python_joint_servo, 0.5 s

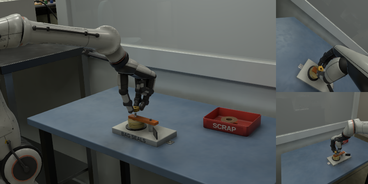R joints 6 -19 123 -4 46 -25, 519 -5 101, 0 -1 -100, 100 5 0, 19, tips 22 47 176, 34 87 177, 9 88 178, -14 61 79, -31 60 72. Torso joints 285. Base. Camera -379 -959 569, 66 69 -30, 71 -70 -5
arm.servo_j([0.100, -0.337, 2.148, -0.071, 0.807, -0.445])
arm.gripper.move(0.019)
arm.move_thumb(0.022, 0.047, 0.176)
arm.move_index(0.034, 0.087, 0.177)
arm.move_middle(0.009, 0.088, 0.178)
arm.move_ring(-0.014, 0.061, 0.079)
arm.move_little(-0.031, 0.060, 0.072)
torso.move(0.285)
base.move(0.000, 0.000, 0.000)

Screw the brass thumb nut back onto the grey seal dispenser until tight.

arm.servo_j([0.103, -0.337, 2.165, -0.060, 0.789, -0.448])
arm.gripper.move(0.004)
arm.move_thumb(0.023, 0.062, 0.171)
arm.move_index(0.032, 0.080, 0.175)
arm.move_middle(0.009, 0.080, 0.174)
arm.move_ring(-0.014, 0.062, 0.079)
